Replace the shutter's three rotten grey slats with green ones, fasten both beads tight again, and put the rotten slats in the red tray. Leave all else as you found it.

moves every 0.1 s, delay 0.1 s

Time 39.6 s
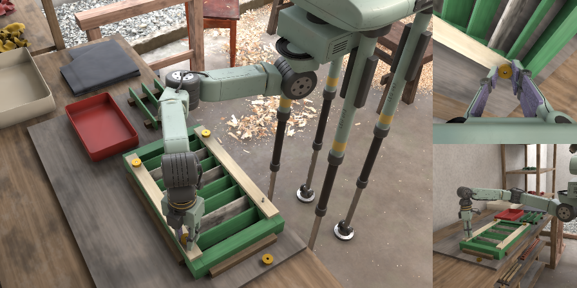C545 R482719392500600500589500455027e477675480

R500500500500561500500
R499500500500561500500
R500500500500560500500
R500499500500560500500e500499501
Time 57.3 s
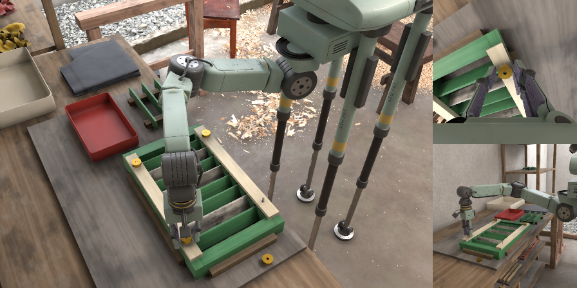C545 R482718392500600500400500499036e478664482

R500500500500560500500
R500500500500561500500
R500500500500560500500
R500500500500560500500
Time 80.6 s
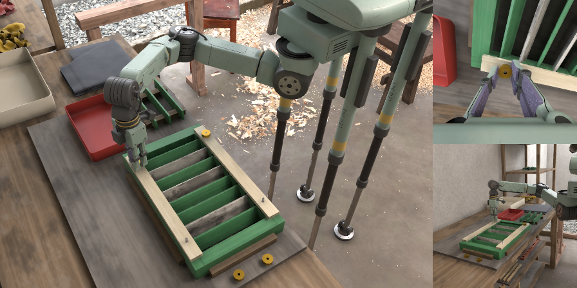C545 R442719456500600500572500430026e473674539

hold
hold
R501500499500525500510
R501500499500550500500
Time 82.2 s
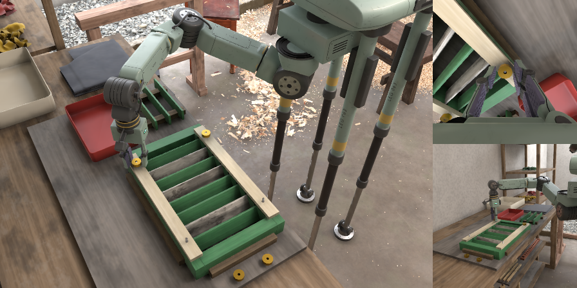C545 R442719456500600500404500528036e476661539

R500500500500560500500e501498501
R500499500500561500500e500501501
R500501500500561500500e499503500
R500500500500559501500e499502500
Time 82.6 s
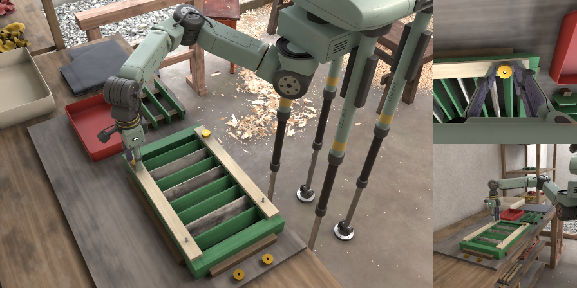C545 R442719456500600500463500593036e477658539

R500500500500558500500
R500500500500560500500e500499499
R500500499500560500500e500502501
R500500500500561500500
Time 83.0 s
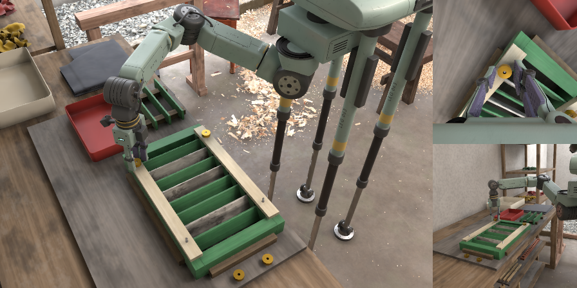C545 R442719456500600500547500588036e477658539

R500499500500560500500e500500500
R500500500500557500465e499504501
R500501500500539500500
hold
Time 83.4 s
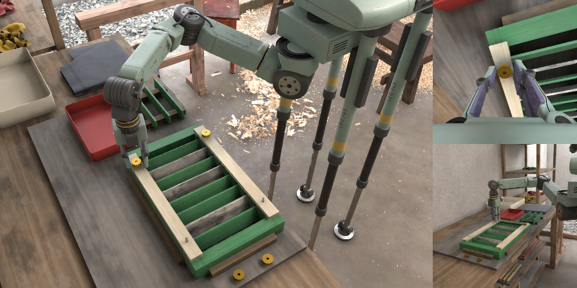C545 R442719455500600500597500523034e477658539

R500499500500482500500
R500500500500455500500
R500500500500442500500
R500500500500439500500
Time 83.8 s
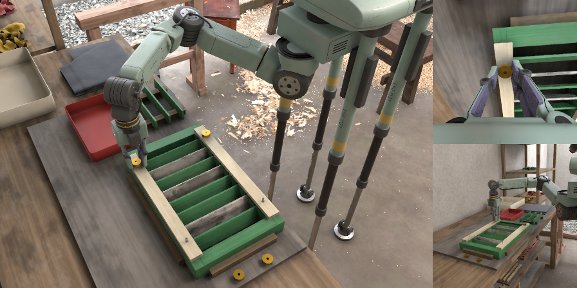C545 R442719455500600500583500556026e477660539

R500500500500438500500
R500500500500439500500
R500500500500439500500e496515500
R500500500500441500500
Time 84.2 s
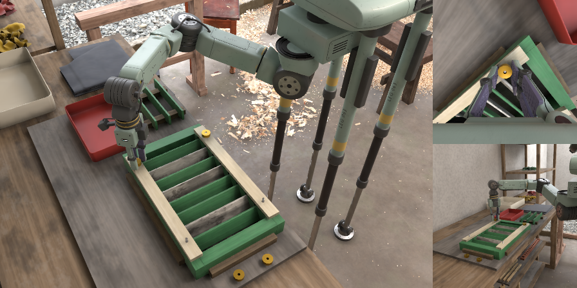C545 R442719455500600500506500600026e475665539

R500500500500440500500
R500500500500439500500
R500500500500439500500
R500500500500439500500
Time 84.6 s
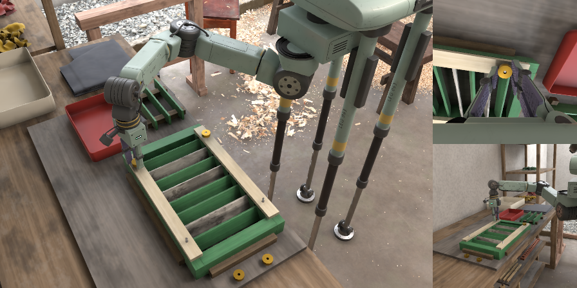C545 R442719456500600500426500568026e474670539

R500500500500439500500
R500500500500440500500
R500500500500440500500
R500500499500440500500e501494500
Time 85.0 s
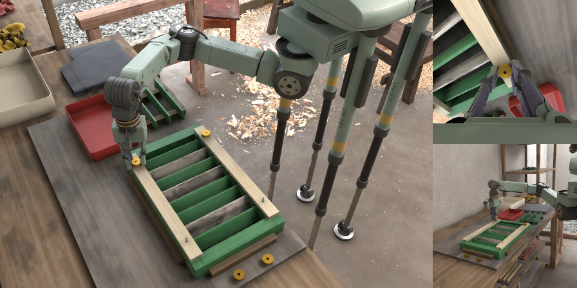C545 R442719456500600500400500495026e473673539

R500500499500440500500
R500500499500439500500
R500500500500440500500
R500500500500439500500
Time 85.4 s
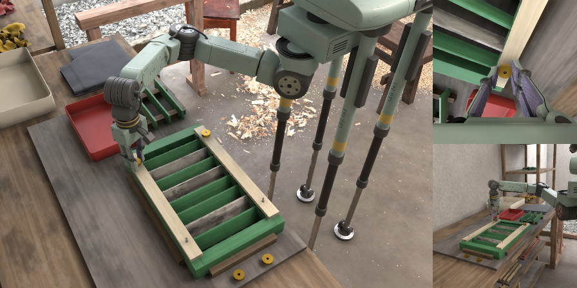C545 R442719456500600500451500413026e473673539

R501500499500439500500e501494500
R501500499500439500500
R501500500500439500500
R501500500500444500500
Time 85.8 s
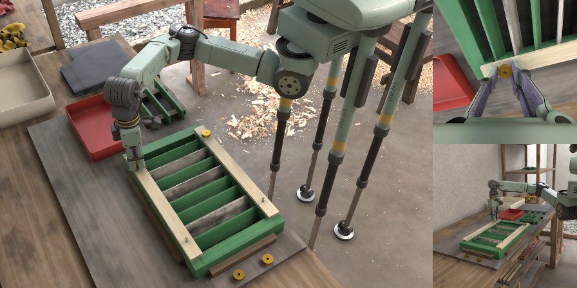C545 R442719456500600500528500404026e473673539

R501500500500465500500
R501500500500488499500
hold
R501500500500500500500
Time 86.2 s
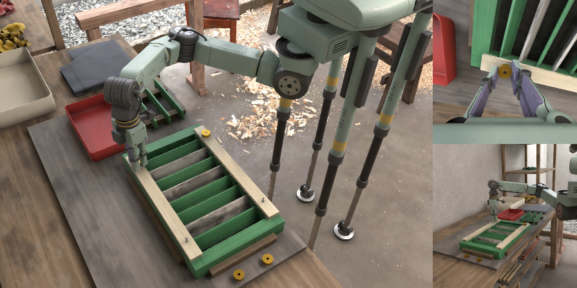C545 R442719455500600500573500432026e473675539

hold
R501500500500504500510
R501500500500525500500
R501500500500547500500
R500500500500559500500
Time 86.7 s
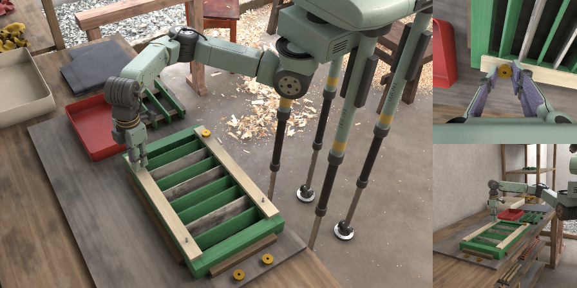C545 R442719455500600500563500422032e473674539

R499500500500560500500
R499500501500561500500
R500500501499560500500
R501500500499559500500
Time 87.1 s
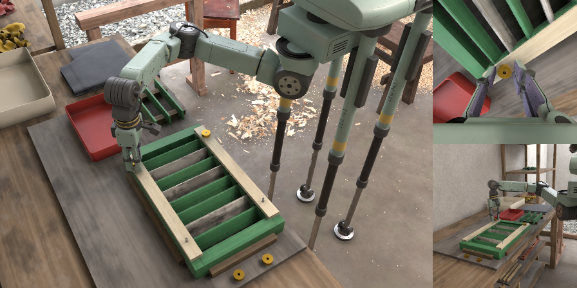C545 R442719455500600500480500402036e474670539

R500500500500560500500
R500500500500559500500
R500500500500559500500
R500500500500560500500
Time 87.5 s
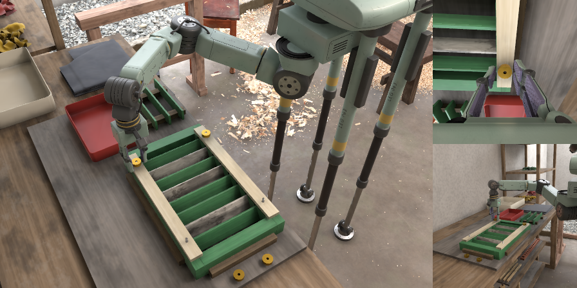C545 R442719456500600500411500454036e475666539

R500500500500559500500e504485499
R500500500500559500500
R500499500499560500500
R500499499499560500500
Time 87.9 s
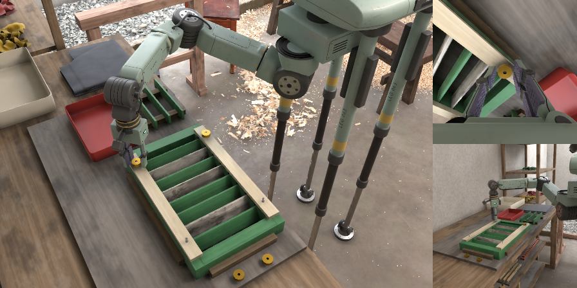C545 R442719456500600501408500539036e476660539

R500500500500560500500e500499499
R500500500500560500500
R500501500500560500500e499503500
R500499500500560500500e499503500
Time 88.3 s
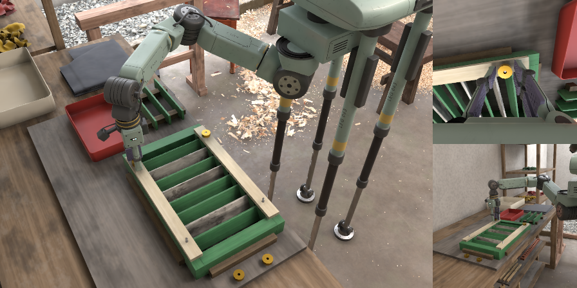C545 R442719455500600500472500596036e477658539

R500500500500561500500
R500500500500560500500e499502500
R500500500500559500500
R500501500500559500500e502495499
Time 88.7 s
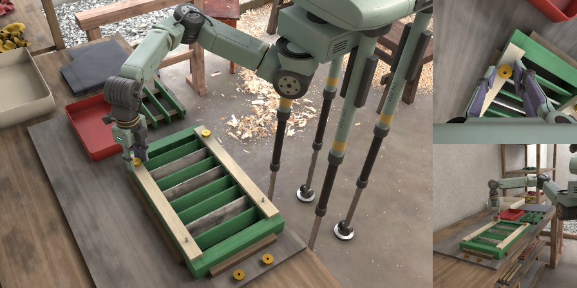C545 R442718455500600500558500582036e477658539

R500499500500556500465
R500500500500538500500
hold
R500500500500482500500
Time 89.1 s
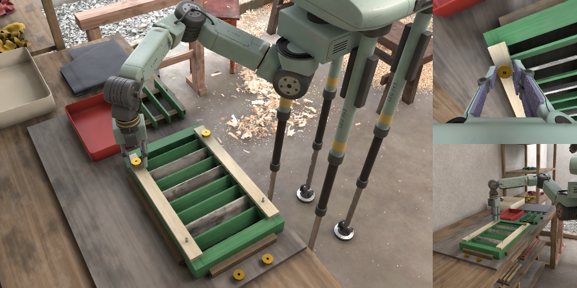C545 R442718456500600500597500523033e478655538

R500500500500454500500
R500500500500442500500
R500500500500440500500
R500500500500439500500
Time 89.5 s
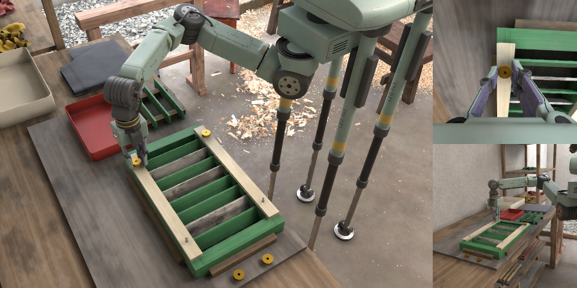C545 R442718456500600500576500565026e477658539

R500500500500439500500
R500500500500439500500
R500500500500440500500
R500500500500441500500
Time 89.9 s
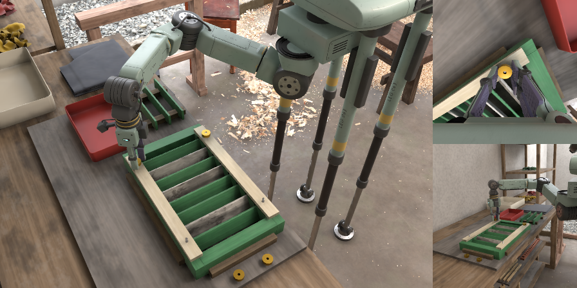C545 R442718456500600500495500600026e476664539

R500500500500440500500
R500500500500440500500
R500500500500439500500e497513500
R500500500500438500500
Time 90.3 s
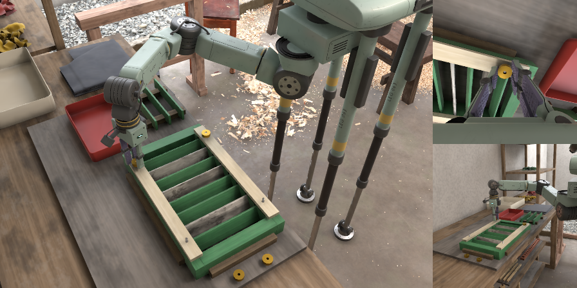C545 R442718456500600500420500560026e474668539

R500500500500440500500
R500500500500440500500
R500500500500439500500
R500500500500439500500e500502501
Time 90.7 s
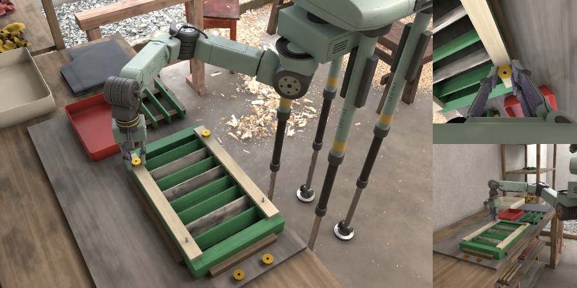C545 R442718455500600500401500485026e473672539

R500500500500440500500e501494500
R500500500500440500500
R500500500500440500500
R500500500500439500500
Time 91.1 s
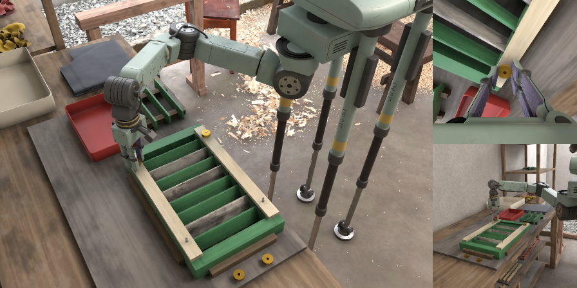C545 R442718455500600500461500408026e473672539

R500500500500440500500e501498502
R500500500500439500500e502492502
R500500500500444500500
R500500500500464500500
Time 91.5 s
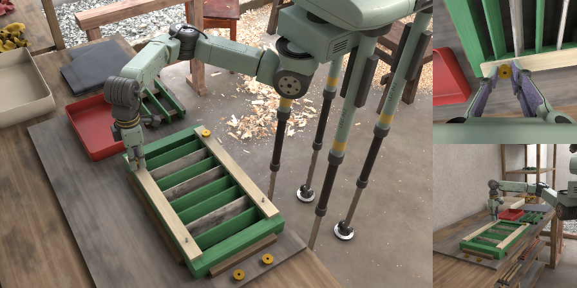C545 R442718456500600500548500412026e473672539

R500500500500487500500
hold
hold
R500500500500525500510
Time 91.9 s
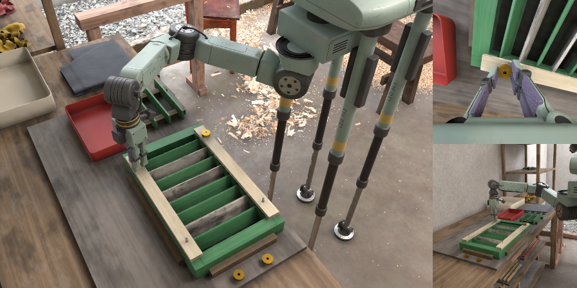C545 R442718456500600500573500432026e473673539

R500500500500550500500
R500500500500560500500
R500500500500559500500
R500500500500560500500
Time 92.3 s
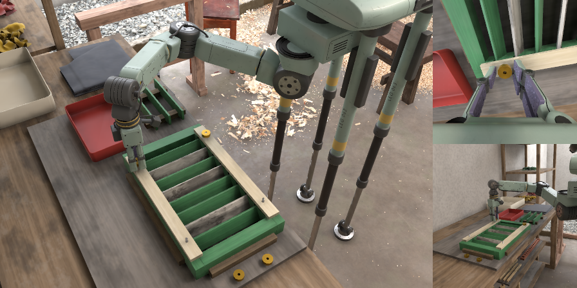C545 R442718455500600500524500403036e474670539

R500500500500560500500
R500500500500559500500
R500500500500561500500
R500500500499559500500
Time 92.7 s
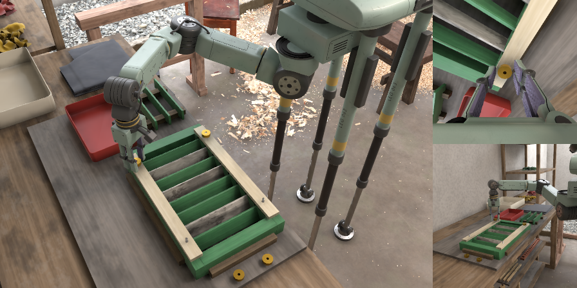C545 R442718456500600500440500420036e475666539

R500500500499559500500
R500500500500560500500
R500500500500559500500
R500500500500559500500
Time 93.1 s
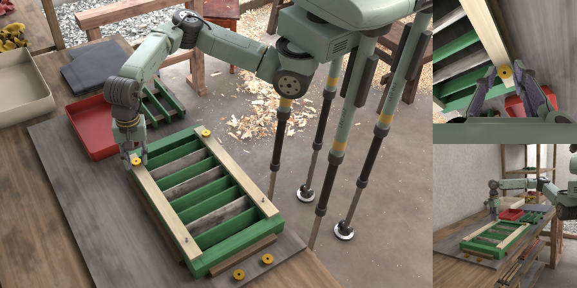C545 R442718456500600500400500497036e476661539

R500499500500560500500e501496499
R500499500500560500500
R500500500500560500500e501497499
R500500500500560500500e499503500
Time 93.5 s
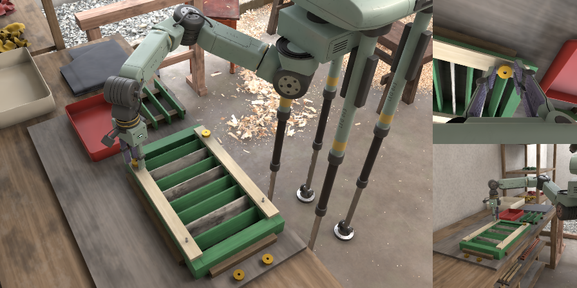C545 R442718456500600500434500575036e477658539

R501500500500560500500
R500500500500561500500e499502500
R500500500500560500500e499503500
R500501500500559500500
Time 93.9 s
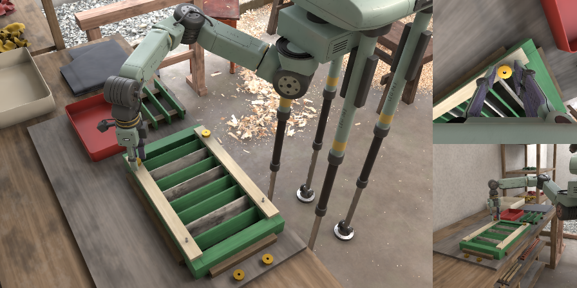C545 R442718456500600500517500599036e477658539

R500500500500560500500e500500499
R500499500500560500500e499503500
R500501500500556500465
R500500500500539500500
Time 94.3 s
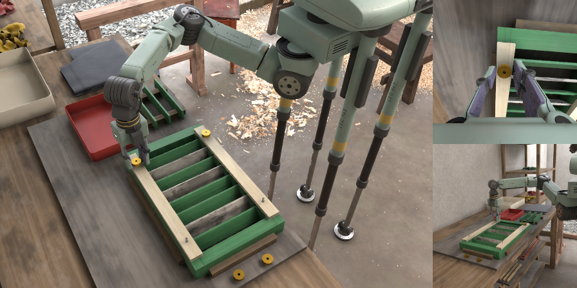C545 R442718456500600500587500550036e477658539

hold
R499500500500483500500
R501500500500455500500
R501500500500441500500
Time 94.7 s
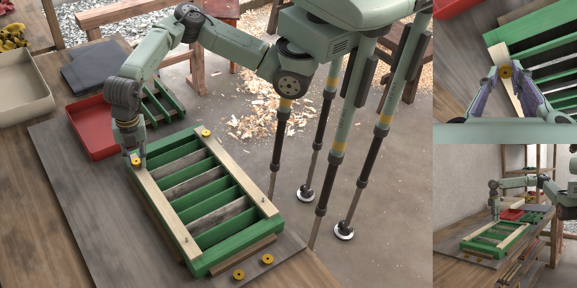C545 R442718455500600500598500520027e478657539

R501500500500438500500
R501500500500438500500
R501500500500438500500
R501500500500439500500
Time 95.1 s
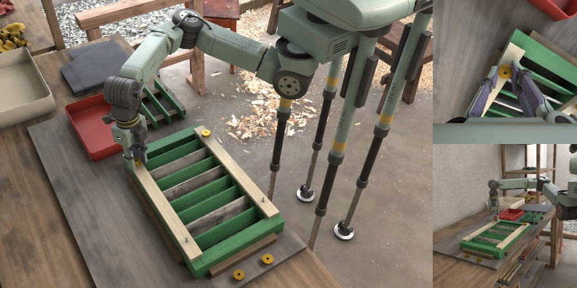C545 R442718455500600500550500587026e476662539

R501500501500439500500
R500500501500439500500e496514500
R500500501500440500500
R500500500500439500500
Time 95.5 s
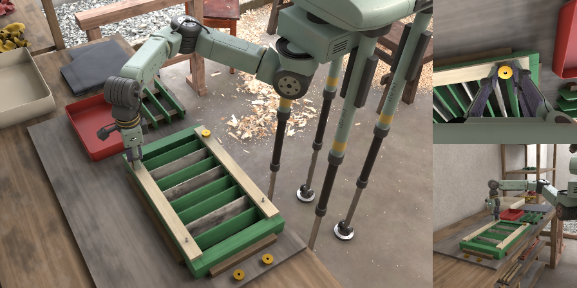C545 R442718455500600500453500588026e475667539

R500500500500440500500
R500500500500440500500
R500500500500439500500
R499500500500439500500
